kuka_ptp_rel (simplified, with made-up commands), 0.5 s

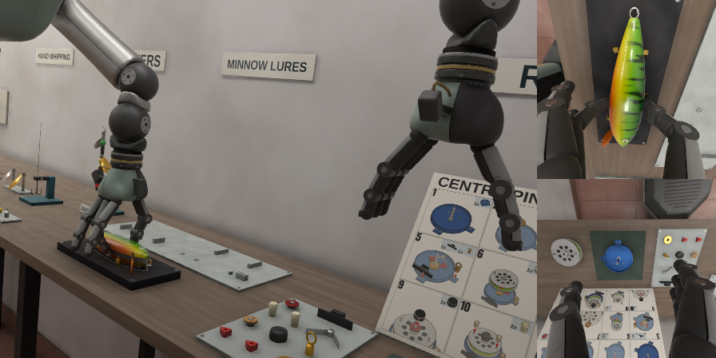R joints -16 107 3 122 -70 7 36, 375 -454 238, 0 0 -100, 0 100 0, 126, tips 0 -75 145, 23 74 147, 0 74 147, -23 74 147. L joints 85 29 -122 107 -57 -13 -20, 426 139 47, -1 -2 -100, 100 -8 -1, 43, tips 0 31 145, 23 -79 145, 0 -29 146, -23 -79 144. Torso joints 818. Base. Camera -149 -572 324, 83 55 -13, 56 -82 13

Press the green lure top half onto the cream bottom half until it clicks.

R: PTP_REL {A1 0.10, A2 -0.02, A3 -0.04, A4 0.10, A5 -0.05, A6 -0.03, A7 0.07}
L: PTP_REL {A1 -0.39, A2 3.06, A3 -0.84, A4 4.86, A5 3.25, A6 -7.75, A7 -0.20}
L: GRIP(28.1)
